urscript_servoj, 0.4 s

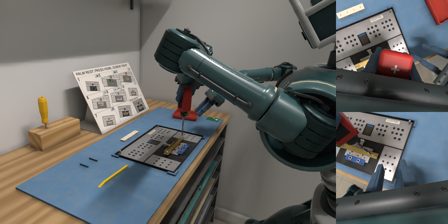R joints 91 62 -93 124 -109 51 -151, 474 -152 123, 50 42 -75, 64 -77 0, 34. L joints 114 12 -100 92 93 -70 56, 496 -51 203, 38 -18 -91, -43 -90 0, 42. Torso joints 314. Base. Camera 31 737 458, 53 -78 -33, -81 -58 5
servoj([1.5839, 1.0906, -1.6176, 2.1719, -1.9085, 0.8850, -2.6358]) # right
rq_move(176) # right
servoj([1.9964, 0.2105, -1.7517, 1.6127, 1.6221, -1.2142, 0.9850]) # left
rq_move(158) # left
set_torso([0.314])
set_base([0.000, 0.000, 0.0000])

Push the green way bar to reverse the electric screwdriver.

servoj([1.5844, 1.0887, -1.6178, 2.1748, -1.9138, 0.8874, -2.6297]) # right
servoj([1.9911, 0.2093, -1.7605, 1.6215, 1.6021, -1.2065, 1.0062]) # left
rq_move(181) # left
